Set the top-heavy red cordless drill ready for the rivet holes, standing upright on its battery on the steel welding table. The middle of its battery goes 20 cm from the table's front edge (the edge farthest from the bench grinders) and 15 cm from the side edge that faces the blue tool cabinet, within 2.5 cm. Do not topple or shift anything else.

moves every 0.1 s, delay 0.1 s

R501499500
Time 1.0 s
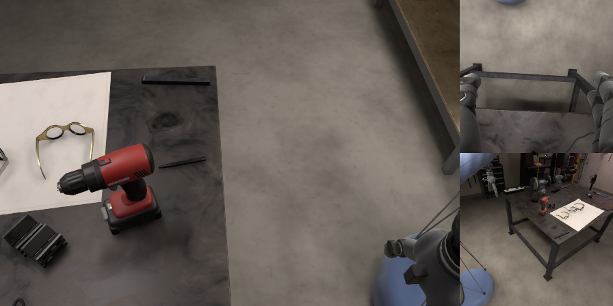C554 R568666299500600500507500400152t500408677i515590678m485590678e574550405

R498499503
R493498508500500501500
R485498514500499502500
R478497521499498503500
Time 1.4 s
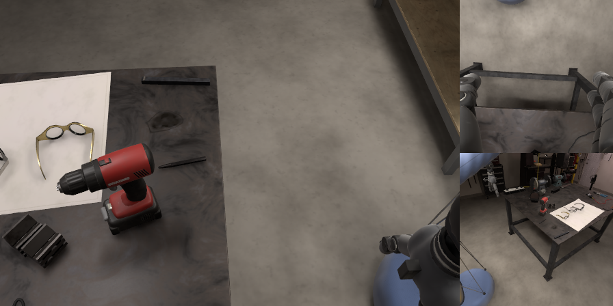C554 R564666302499600500508500400152t500408677i515590678m485590678e574550408

R472497527499498504500
R467496532499497505500e496494530
R464496533499497506500e497493532
R463496535498497507500e497494535
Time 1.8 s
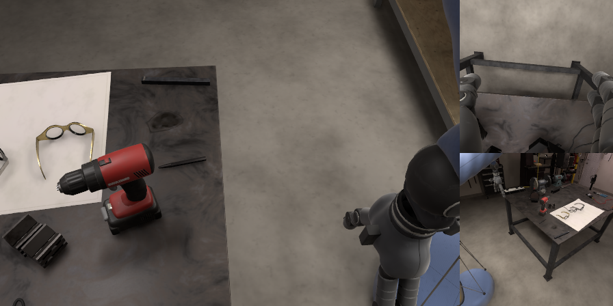C554 R548664317491600497512499401152t500408677i515590678m485590678e572547421

R463496535498496507500
R463496534499496508500
R463496534499496508500
R464497534498496509500
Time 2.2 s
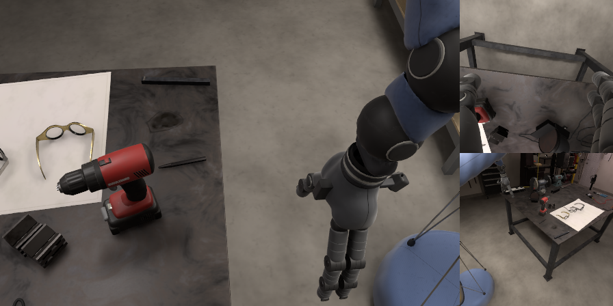C554 R533663330482598494518498402152t500408677i515590678m485590678e571545437

R463496534498495509500e500499537
R463496534498495509500e502498535
R463496534498495509500
R464497534498496509500
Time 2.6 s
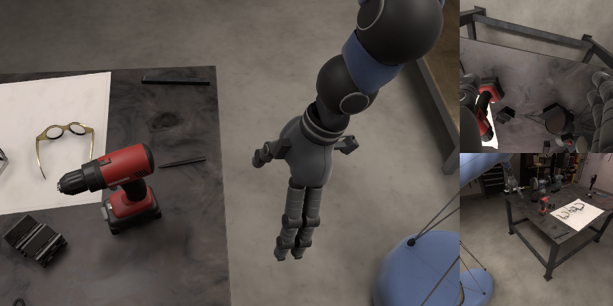C554 R513662347469594489527497404152t500408677i515590678m485590678e571544453

R463497534498496509500
R463496534498496509500e502506535
R463496534498496509500e503506535
R463496533498496508500e503508534
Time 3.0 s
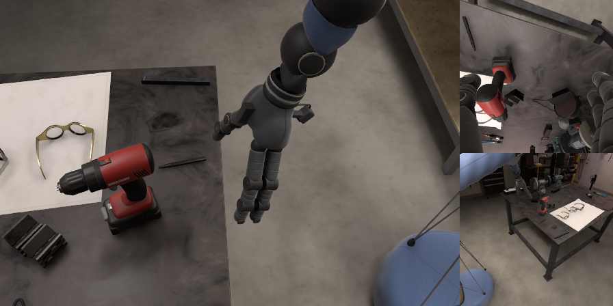C554 R498661360459590484532498405152t500408677i515590678m485590678e573546468

R463497533498496508500e502511532
R461497532498496508500e502513530
R460499529499496507500e500515524
R457500525499497506500e498517518
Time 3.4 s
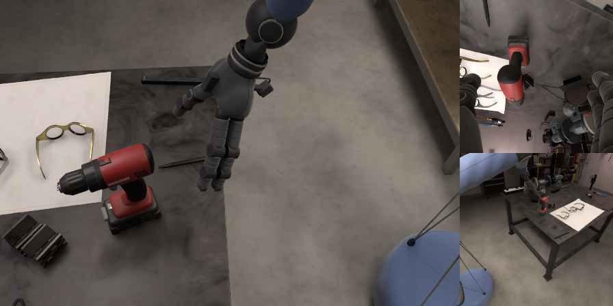C554 R480660374452585479538499408152t500408677i515590678m485590678e574550481

R455502519499498505500e494519509
R454505512499498504500e491520499
R457506504499499503500e489519490
R463507497e488518483
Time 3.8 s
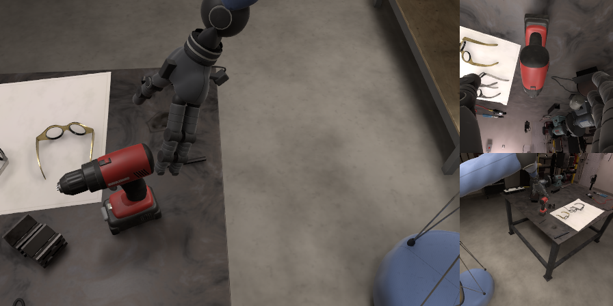C554 R458663380448582477541500409152t500408677i515590678m485590678e571557481

R474506493
R482504492
R491502494
R498500496
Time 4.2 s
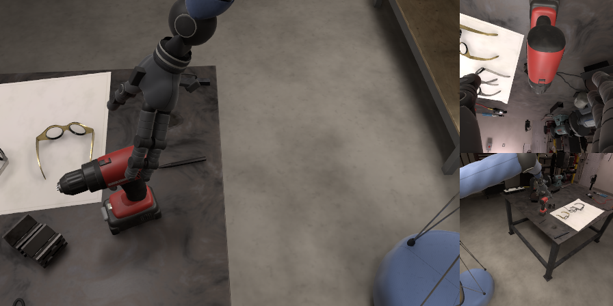C554 R451666378448582477541500409152t500408677i515590678m485590678e568561475

hold
hold
hold
hold
hold
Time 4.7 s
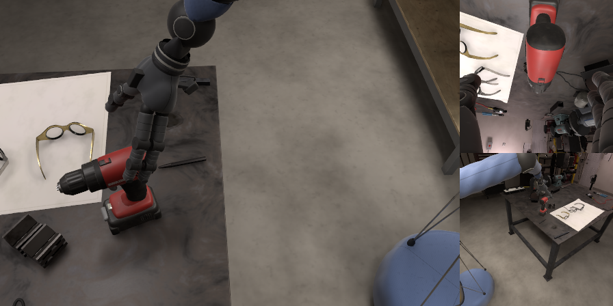C554 R451666378448582477541500409152t500408677i515590678m485590678e568561475

R502497498
hold
R502497498
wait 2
R500505498
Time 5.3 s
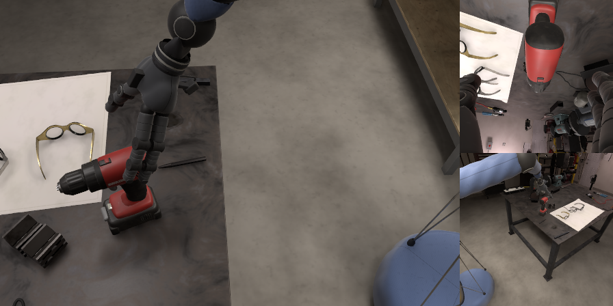C554 R451665377448582477540500409152t500408677i515590678m485590678e568561474

R498511496t500504500i500496500m500496500
R497519495t500512500i500488500m500488500
R495523494t500512500i500489500m500489500e492518490
R494525494t500510499i500490499m500490499e492519489
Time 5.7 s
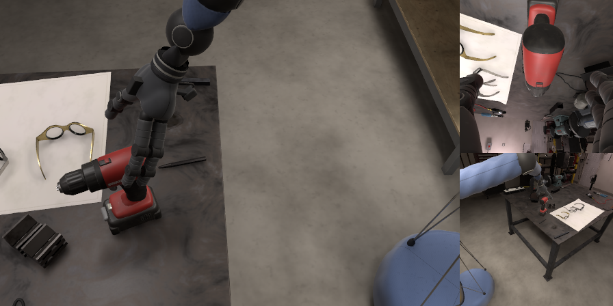C554 R450672376448582477541500409142t500417677i515581679m485581679e565566472

R495523493t500507499i500490499m500490499e492519489
R497520494t500506500i500489500m500489500
R497514495t500506500i500488500m500488500
R499511496t500507500i500488500m500488500
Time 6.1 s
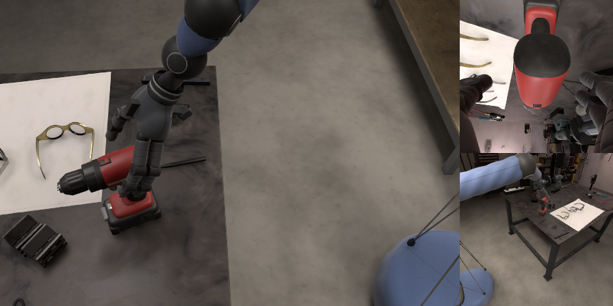C554 R447681374448582477540500409119t500427677i515568678m485568678e563571468

R499509497t500507500i500488500m500488500
R500504498t500508500i500495500m500495500
Rt500508500i500496500m500496500
Rt500509500
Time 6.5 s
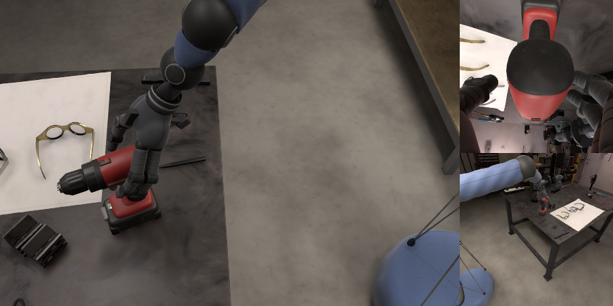C554 R446685373448582477541500409097t500437677i515557678m485557678e562574467

Rt500500501i500496500m500496500
Rt500509500i500489500m500489500
Rt500503500i500499500m500499500
Rt500508499i500496500m500496500
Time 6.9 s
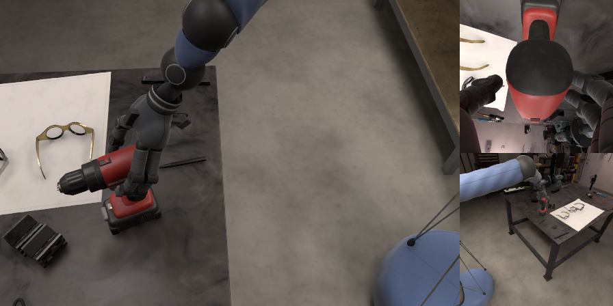C554 R446685373448582477541500409082t500445677i515549678m485549678e562574467

Rt500499500i500505500m500505500
R501498500
hold
hold
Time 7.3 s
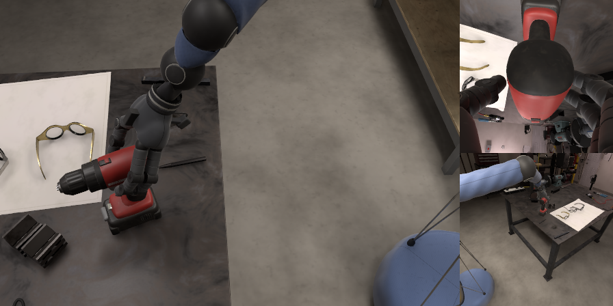C554 R446685373448582477541500409087t500444677i515554678m485554678e562574468

hold
Rt500508500i500491500m500491500
Rt500511500i500488500m500488500
Rt500511500i500488500m500488500
Rt500512500i500488500m500488500
Rt500512500i500489500m500489500
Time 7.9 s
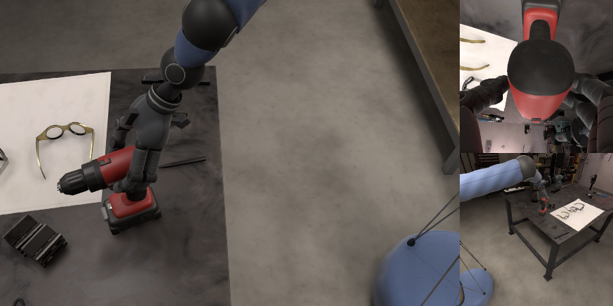C554 R446685373448582477541500409061t500457677i515540678m485541678e562574468

Rt500505498i500497499m500496499
Rt500513496i500491498m500489498
Rt500523492i500483495m500481495
R501495499t500525492i500481495m500479494
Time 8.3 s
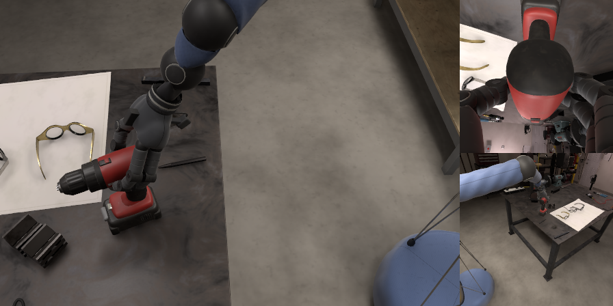C554 R446685373448582477541500409055t500461676i515537678m485540678e562574468

R502489499t500528492i500478495m500475494
R502480499
R502471499e503488498
R502469498
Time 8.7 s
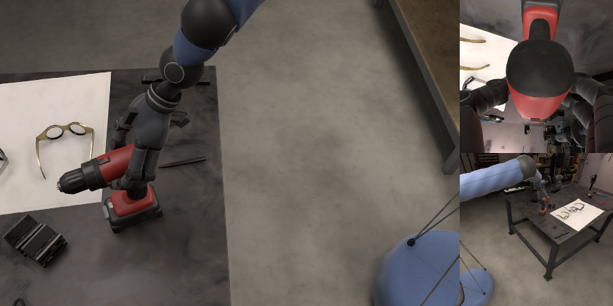C554 R446682373448582477541500409053t500462676i515536678m485539678e563570468

R504471499
R503480499
hold
hold
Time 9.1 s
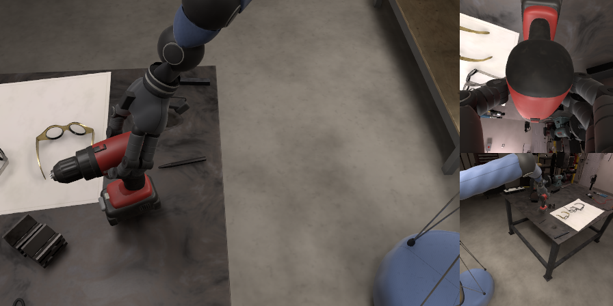C554 R446673373448582477541500409053t500462676i515536678m485539678e564567468

hold
hold
hold
hold
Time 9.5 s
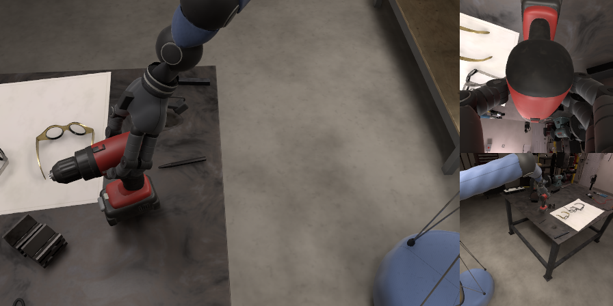C554 R446674373448582477541500409053t500462676i515536678m485539678e564567468

R504493499
hold
hold
hold
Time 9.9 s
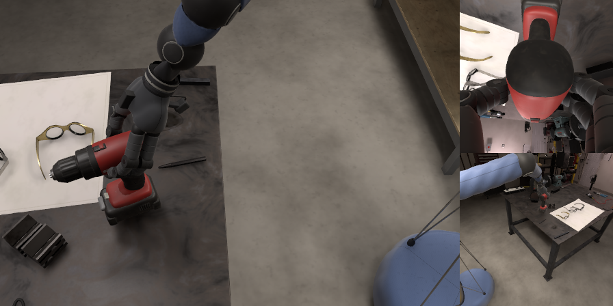C554 R446673373448582477541500409053t500462676i515536678m485539678e564566468

R503495506
R505495515
R506495524
R508495530e504501522
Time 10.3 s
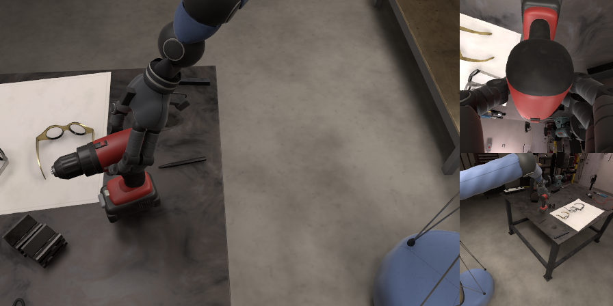C554 R447674377448582477540500409053t500462676i515536678m485539678e566566474

R509494538e507499528
R510494544e510500534
R511495549e513501539
R511495552e514501539
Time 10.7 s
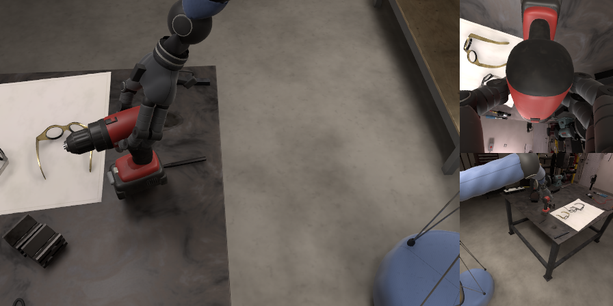C554 R450674395447582477540500409053t500462676i515536678m485539678e571565490

R511495552e515510544
R511495552e515517545
R511495553e517515543
R511495553e519508538
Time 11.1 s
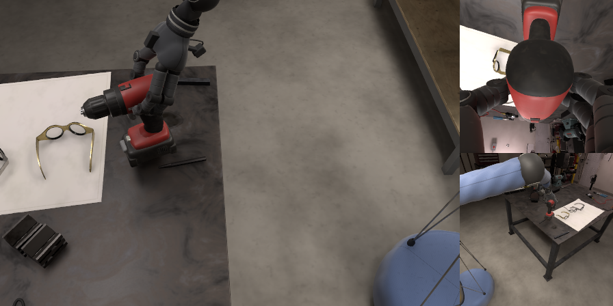C554 R453674418447582477540500409053t500462676i515536678m485539678e579568510

R512494551e519505534
R511495548e519505531
R509500542e515507525
R508507534e511517523
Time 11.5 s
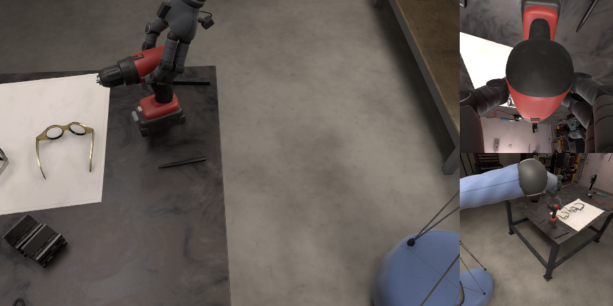C554 R457674441448582477541500409053t500462676i515536678m485539678e588569524

R506512521e504526517
R504514511e500522509
R503512503e497515502
R502507499e497510500
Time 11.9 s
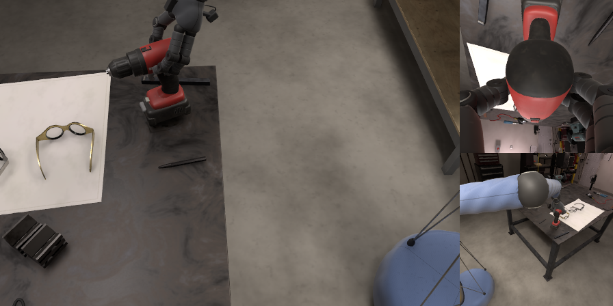C554 R458681449448582477541500409053t500462676i515536678m485539678e590577529

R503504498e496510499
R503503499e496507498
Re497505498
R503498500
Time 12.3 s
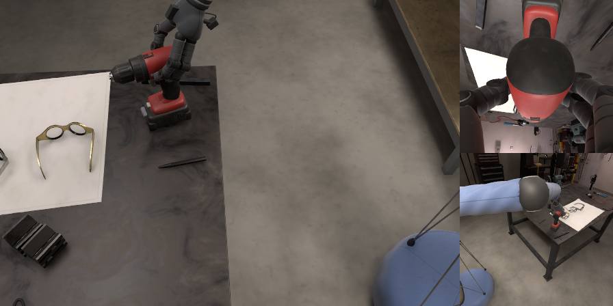C554 R458685449447582477540500409052t500462676i515535678m485539678e589579530

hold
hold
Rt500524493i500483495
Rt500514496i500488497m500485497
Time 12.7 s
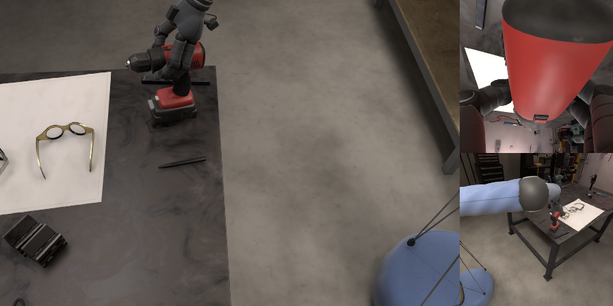C554 R458685449447582477541500409015t500483671i515520674m485521674e589579530

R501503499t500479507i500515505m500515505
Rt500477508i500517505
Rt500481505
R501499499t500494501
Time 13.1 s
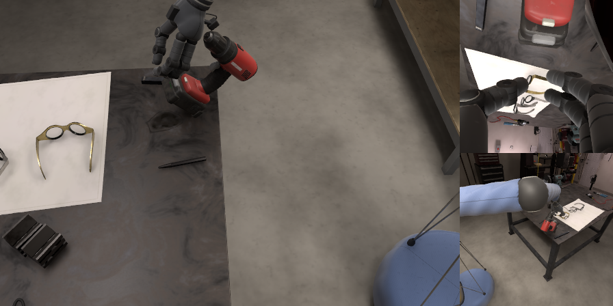C554 R458686449448582477541500409041t500467676i515531678m485531678e589579530

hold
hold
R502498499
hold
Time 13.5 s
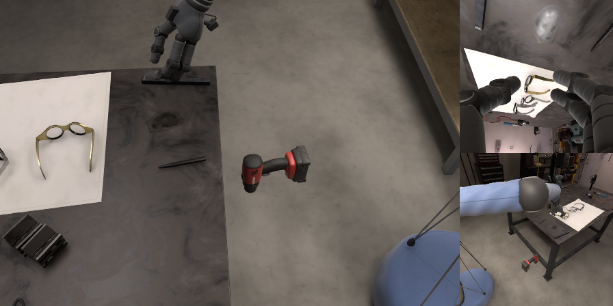C554 R458685449448582477540500409044t500466677i515533678m485533678e589579530

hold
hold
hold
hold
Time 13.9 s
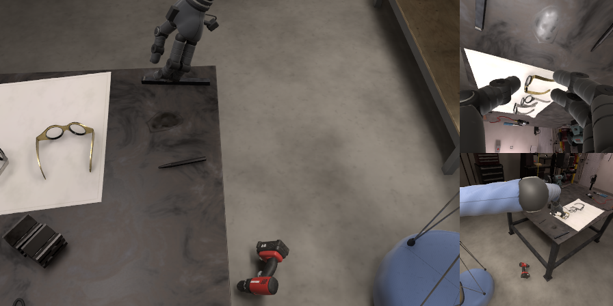C554 R458686449448582477540500409044t500466677i515533678m485533678e589579530

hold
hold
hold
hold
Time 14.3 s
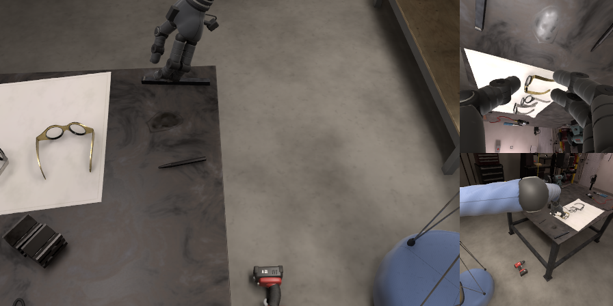C554 R458686449448582477540500409044t500466677i515533678m485533678e589579530

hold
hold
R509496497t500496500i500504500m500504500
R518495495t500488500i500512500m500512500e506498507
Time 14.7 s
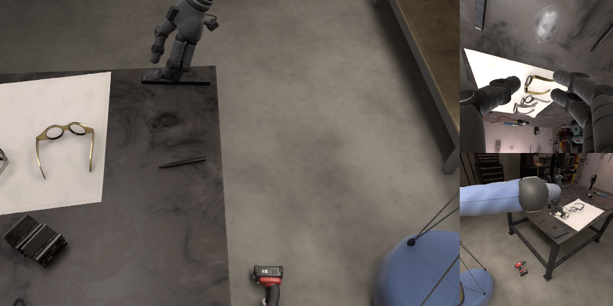C554 R459686449448582477540500409044t500466677i515533678m485533678e590579530

R529493493t500481500i500520500m500520500e510496511
R537491491t500482500i500519500m500519500e513497514
R545490489500499500500i500512500m500512500e517496517
R550490487501498499500e517494516
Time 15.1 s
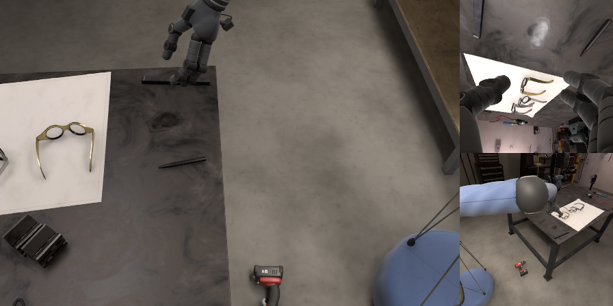C554 R472683446447582477540500409084t500446677i515553678m485552678e596576537

R552489487503496497500e515490512
R553489486504494496500e513489509
R553489486506492495500e511488506
R553490486507491495500e508488503
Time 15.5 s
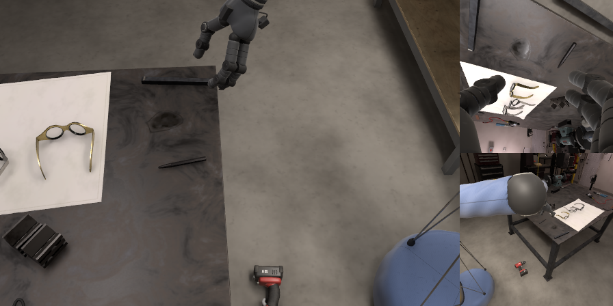C554 R494679442451584477546503411089t500444677i515555678m485555678e603571542

R553494485507491494500e505486499
R553497484508490493500e501485495
R551503482509489493500e496487491
R550510480509489493500e490489486
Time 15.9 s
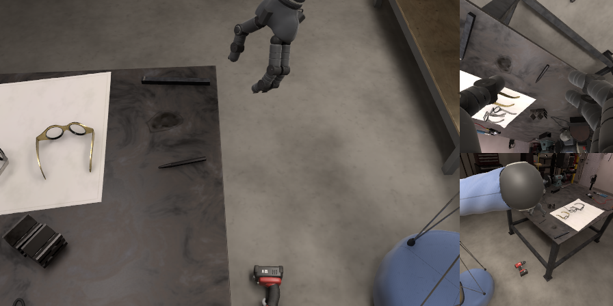C554 R520678435461590481561509421089t500444677i515555678m485555678e604565540

R546518479509488493500e484492480
R541524477509488492500
R536532476510488492500
R530537476510487493500
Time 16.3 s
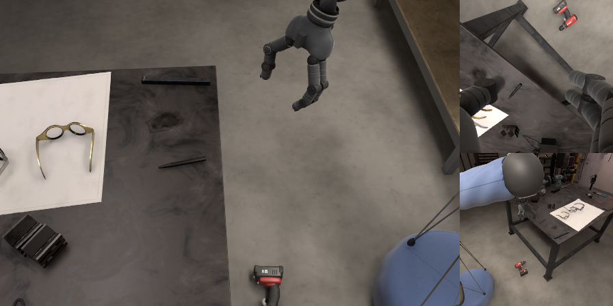C554 R538689426473596488574513434089t500444677i515555678m485555678e595562529

R523543477510487493500e464509458
R517546478510487493500e463512453
R511548478510488493500e462518449
R507548479509488493500e465523450
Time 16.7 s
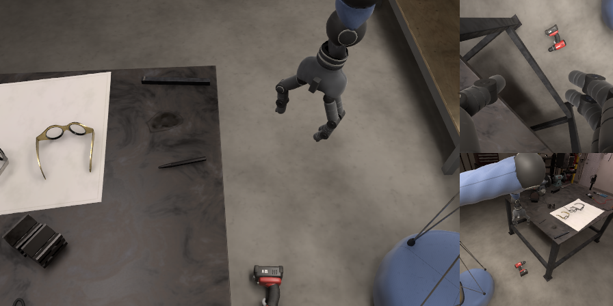C554 R546709417484599499587513452089t500444677i515555678m485555678e578567508

R504549481509488493500e467526449
R503550481509488494500e469531447
R502549481509488495500e473531448
R503550481509489495500e476534447
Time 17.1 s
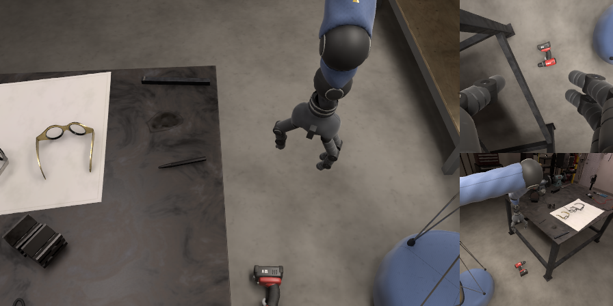C554 R547732409493599510595510470089t500444677i515555678m485555678e565578484

R503550480508489495500e479538445
R502549480508490495500e483537448
R502550482507491496500e487539450
R502550482506491496500
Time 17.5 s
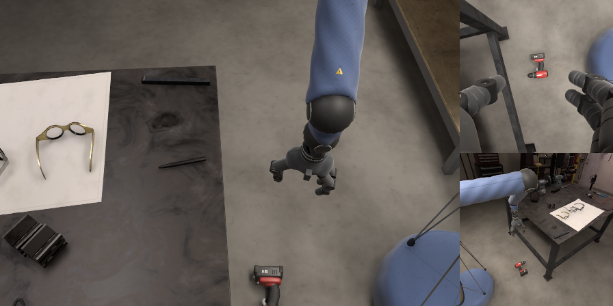C554 R548751402499598520599504484089t500444677i515555678m485555678e558594461

R502549482506492497500
R502548481505494498500
R503548481503496499500e501564483
R503549482502497500500e505573495
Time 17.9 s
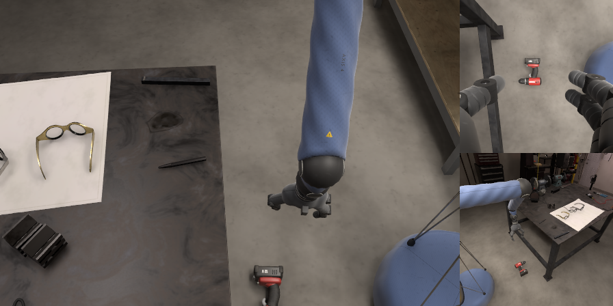C554 R548776393502596529600500496089t500444677i515555678m485555678e556616445

R503551484e509573496
R502550483e510560488
R502543485e510547486
R502536486e512545492
